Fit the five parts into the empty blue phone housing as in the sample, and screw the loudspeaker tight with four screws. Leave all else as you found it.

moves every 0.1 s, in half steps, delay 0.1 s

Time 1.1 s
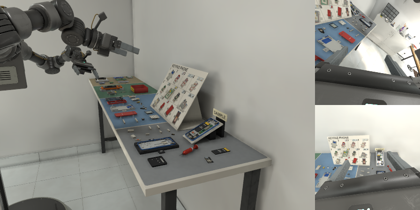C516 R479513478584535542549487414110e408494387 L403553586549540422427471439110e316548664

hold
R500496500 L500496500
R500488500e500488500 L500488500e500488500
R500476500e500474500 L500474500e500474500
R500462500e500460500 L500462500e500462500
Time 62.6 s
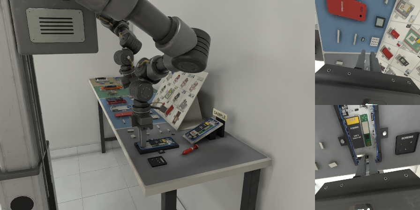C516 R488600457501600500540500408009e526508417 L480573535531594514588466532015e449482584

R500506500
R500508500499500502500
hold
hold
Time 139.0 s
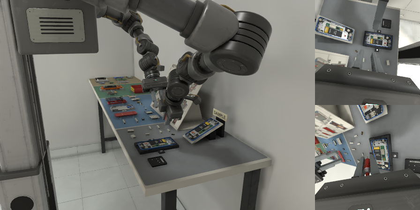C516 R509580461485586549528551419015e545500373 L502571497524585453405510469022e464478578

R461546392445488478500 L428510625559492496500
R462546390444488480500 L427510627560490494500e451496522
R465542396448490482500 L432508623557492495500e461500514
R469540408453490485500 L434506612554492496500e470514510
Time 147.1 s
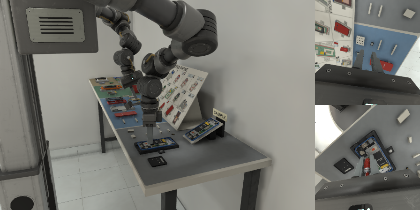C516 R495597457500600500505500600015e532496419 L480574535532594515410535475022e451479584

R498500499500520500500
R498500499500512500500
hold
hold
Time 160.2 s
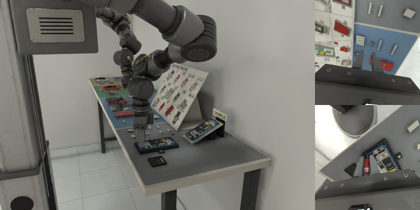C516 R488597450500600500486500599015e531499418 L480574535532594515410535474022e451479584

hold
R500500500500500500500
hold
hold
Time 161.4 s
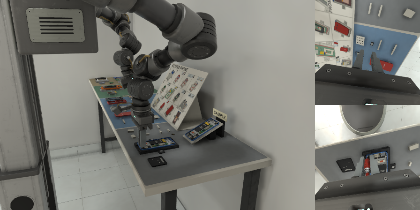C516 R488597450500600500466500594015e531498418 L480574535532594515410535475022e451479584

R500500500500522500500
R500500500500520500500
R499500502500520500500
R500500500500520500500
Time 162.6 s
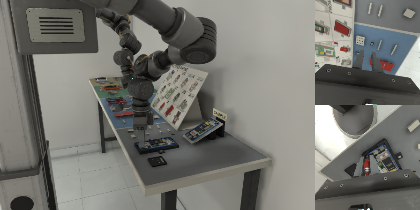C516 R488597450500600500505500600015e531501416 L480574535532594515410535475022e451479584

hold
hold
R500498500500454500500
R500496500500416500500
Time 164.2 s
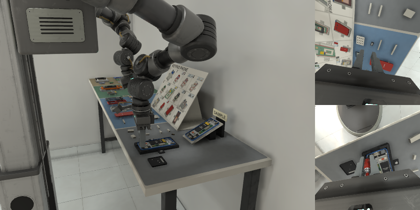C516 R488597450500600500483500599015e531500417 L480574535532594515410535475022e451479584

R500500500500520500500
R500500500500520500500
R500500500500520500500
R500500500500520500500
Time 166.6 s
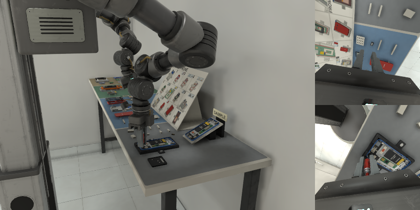C516 R488597450500600500559500581015e530505413 L480574535532594515410535475022e451479584

R500502500500634500500e499500502
R500502500500632500500e498506496
R500502500500632500500e499500502
R500502500500634500500e499506497
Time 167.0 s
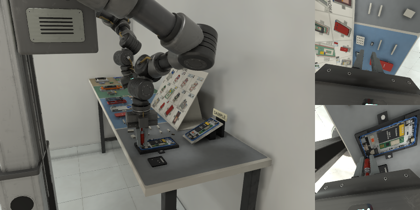C516 R488597450500600500600500505015e530505413 L480574535532594515410535475022e451479584

R501502498500634500500e500500500
R501502498500634500500e499504497
R501502498500632500500e500498500
R500502500501632498500e502498501
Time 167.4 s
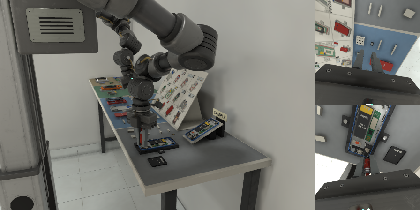C516 R488597450500600500566500425015e530506413 L480574535532594515410535475022e451479584

R500502500501632498500e499500502
R500502500500632500500e499502502
R501504498500632500500e500502500
R501504498500632500500e500500500
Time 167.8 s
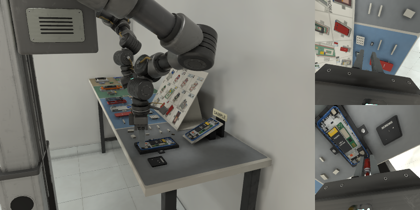C516 R488597450500600500482500402015e530505413 L480574535532594515410535475022e451479584

R501502498500630500500e499502497
R500502500502630501500e499502497
R500504500502632501500e499504497
R500502500500632500500e500502500
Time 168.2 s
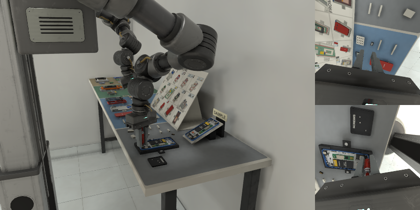C516 R488597450500600500412500452015e530505413 L480574535532594515410535475022e451479584

R500502500500632500500e497504501
R500504500500632500500
R500504500502624501500e495522485
R501502498502582501500
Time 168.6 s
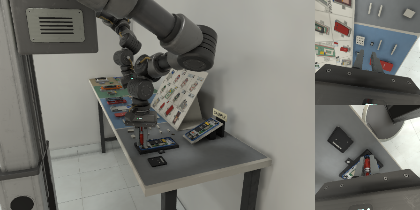C516 R488597450500600500407500538015e530508412 L480574536532594515410535475022e451479584

R501502498500536500500
hold
hold
hold
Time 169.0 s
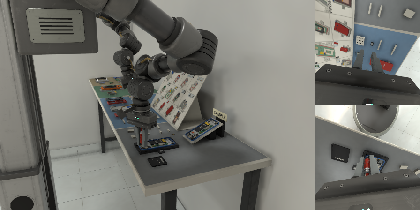C516 R488597450500600500420500560015e530508411 L480574535532594515410535475022e451479584

R500500500
R500496500500490500500e505480510
R500496500500450500500e510462522
R500496500500404500500
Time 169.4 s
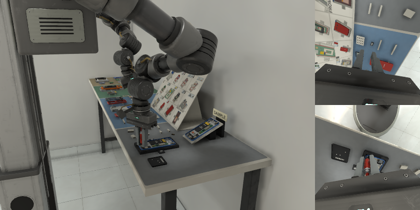C516 R488597450500600500417500556015e530505414 L480574535532594515410535475022e451479584

R500498500500376500500
R498498499500370500500
R501500498500368500500e502482513
R501500498498370499500e500492507
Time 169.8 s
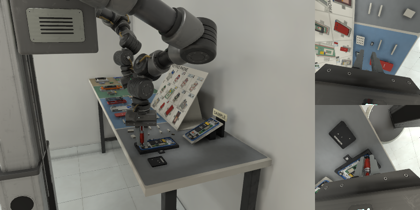C516 R488596450500600500402500478015e531500417 L480574536532594515410535475022e451479584

R502500501498370499500e500500500
R500498500500370500500e499504497
R500500500500368500500e501500498
R500500500500368500500e501500498
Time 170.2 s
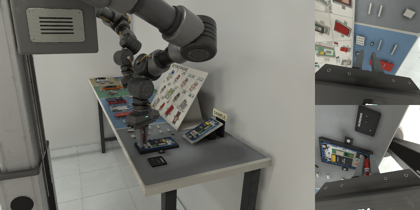C516 R488596450500600500455500411015e531500417 L480574535532594515410535475022e451479584

R500500500500368500500e499498502
R498500499500368500500e499504497
R500500500500368500500e499498502
R500500500498368499500e499504497
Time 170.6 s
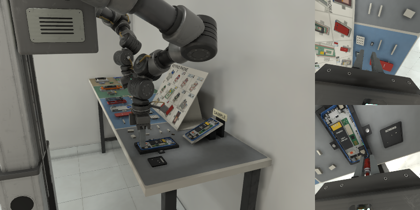C516 R488596450500600500542500409015e531500417 L480574535532594515410535475022e451479584

R500500500500370500500
R498500499500368500500e501502498
R500498500500370500500e502498501
R498500499500370500500e500506496
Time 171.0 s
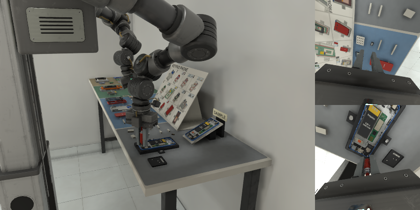C516 R488596450500600500597500476015e531500417 L480574536532594515410535474022e451479584

R500500500500368500500e498498503
R500500500500368500500e499502497
R500498500500368500500e501500498
R499500497500370500500e499504497
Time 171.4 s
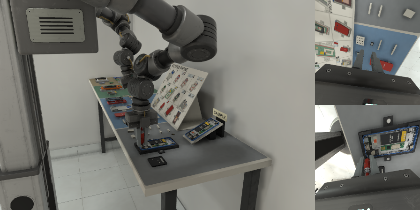C516 R488596450500600500580500560015e531500417 L480574535532594515410535475022e451479584

R501500498500368500500e500500500
R501500498500368500500e499498502
R500500500500368500500
R500500500500376500500
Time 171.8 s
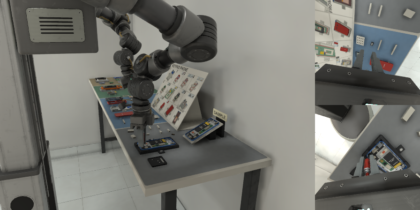C516 R488596450500600500504500600015e531499417 L480574535532594515410535475022e451479584

R500498500500418500500
R501498498498464499500
hold
hold
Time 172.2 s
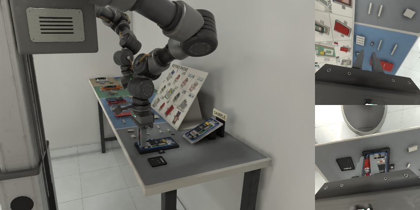C516 R488596450500600500457500590015e531496420 L480574536532594515410535474022e451479584

hold
hold
hold
R497504501
R497506501502510501500
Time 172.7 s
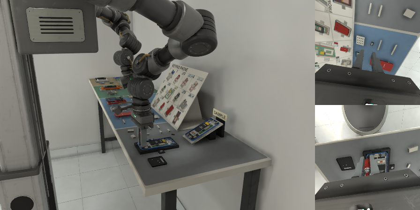C516 R488596450500600499458501591015e531496420 L480574535532594515410535475022e451479584

R500506500502550501500
R500502500500594500500
R500502500500624500500
R500502500500632500500
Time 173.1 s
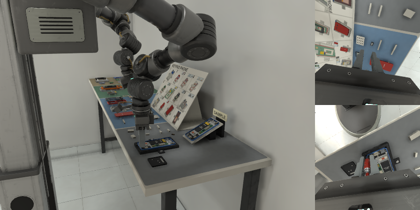C516 R488597450500600500508500600015e531500417 L480574535532594515410535475022e451479584

R500504500502632501500
R501504498502632501500e497524482
R501504498500632500500
R501504498500632500500e498508496
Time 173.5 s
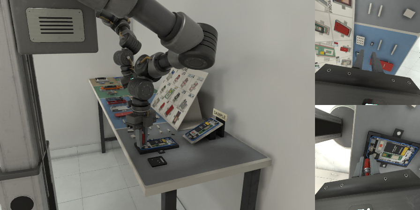C516 R488597450500600500583500556015e530505413 L480574535532594515410535475022e451479584

R501504498500632500500e498504499
R501504498500634500500e501498503
R501504498500632500500e498504499
R501504498500632500500e498502499
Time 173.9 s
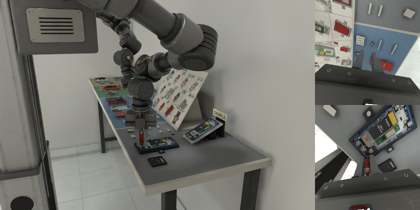C516 R488597450500600500596500471015e530506413 L480574535532594515410535475022e451479584

R501504498500632500500e499504497
R501504498500634500500e501496503
R501504498500632500500
R501504498500634500500e499498502
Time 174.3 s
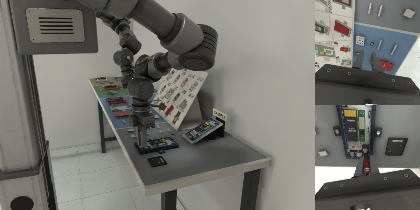C516 R488597450500600500538500407015e530506413 L480574535532594515410535475022e451479584

R501504498500632500500
R501504498500634500500e501496503
R501504498500632500500e499504497
R501504498500632500500e501498503
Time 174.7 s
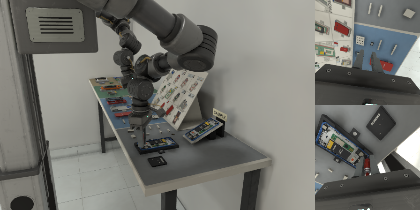C516 R488597450500600500451500413015e530506413 L480574535532594515410535474022e451479584

R501504498500632500500e500502500
R501504498500634500500e501498503
R501504498500634500500e499504497
R501504498500632500500e500500500
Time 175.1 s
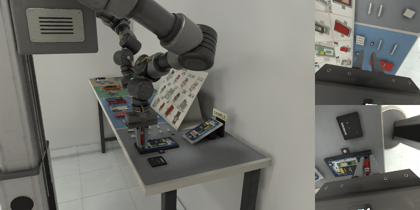C516 R488597450500600500401500483015e530506413 L480574535532594515410535475022e451479584

R501504498502632501500e500508493
R501504498502624501500
R501504498500582500500
R501504498500538500500
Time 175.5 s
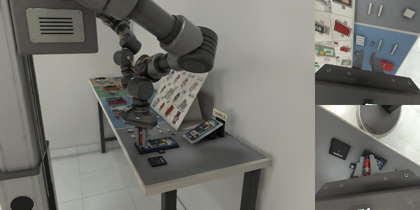C516 R488597450500600500418500557015e530508411 L480574535532594515410535475022e451479584

hold
hold
hold
R501500498
R501496498500492500500
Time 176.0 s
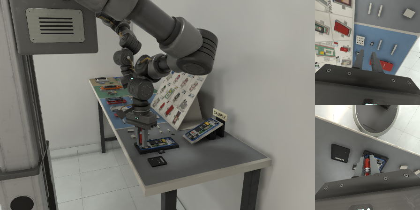C516 R488597450500600500420500560015e530508411 L480574535532594515410535475022e451479584

R500496500500450500500
R500496500500404500500e505472519
R500498500498376499500
R500498500498372499500
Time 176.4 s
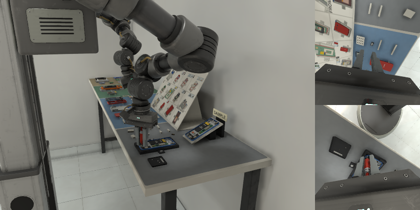C516 R488596450500600500402500522015e531504414 L480574535532594515410535475022e451479584

R500500500500370500500e504466524
R500500500500368500500e503478514
R503500499500368500500e503486507
R500500500498370499500e499504497
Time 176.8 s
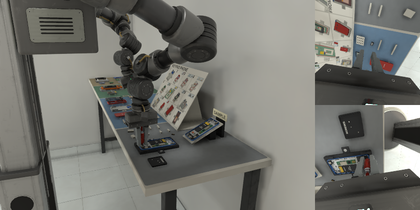C516 R488596450500600500421500438015e531500417 L480574536532594515410535475022e451479584

R500500500498368499500
R498500499500368500500e499504497
R500498500500368500500e503498499
R500500500500368500500e501506494
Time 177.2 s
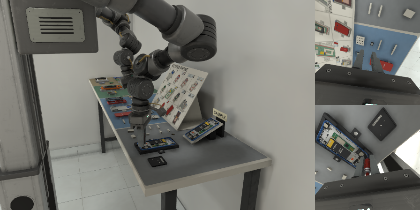C516 R488596450500600500499500400015e531500417 L480574536532594515410535474022e451479584

R500500500500368500500e499498502
R500500500500370500500e499502497
R500500500500370500500e501496503
R500500500500370500500e500500500
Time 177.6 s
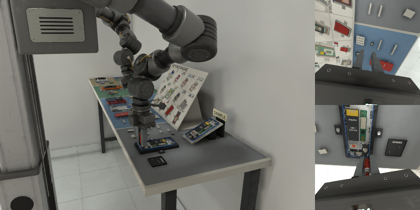C516 R488596450500600500577500436015e531500417 L480574535532594515410535475022e451479584

R500500500500368500500e500500500
R500500500500368500500e499504497
R499500497500368500500e500500500
R499498497500368500500e499500502
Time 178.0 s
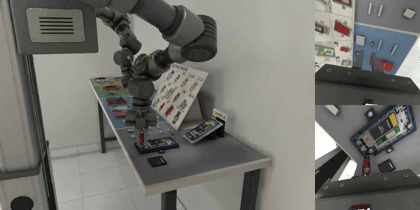C516 R488596450500600500598500520015e531500417 L480574535532594515410535474022e451479584

R500498500500368500500e499504497
R500500500500370500500e499500502
R500500500500370500500e498502499
R501500498500368500500e500494504
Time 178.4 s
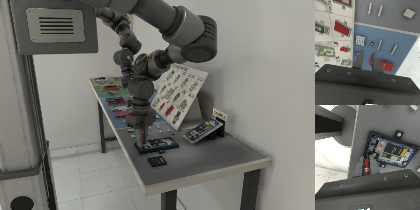C516 R488596450500600500547500588015e531500417 L480574535532594515410535475022e451479584

R501500498500368500500
R500500500500378500500
R499498502500418500500
R500500500500464500500
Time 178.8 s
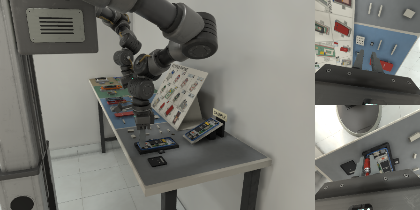C516 R488596450500600500465500594015e531496420 L480574535532594515410535475022e451479584

R499502497
R499506497500510500500
R500504500500550500500
R500502500500594500500
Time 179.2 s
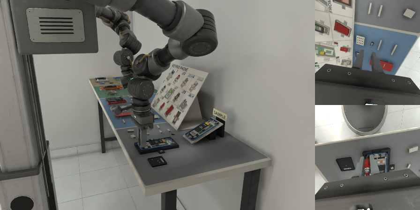C516 R488597450500600500462500593015e531497419 L480574535532594515410535475022e451479584

R500502500500622500500
R500504500500632500500
R500504500500632500500e496530479
R500504500501632498500
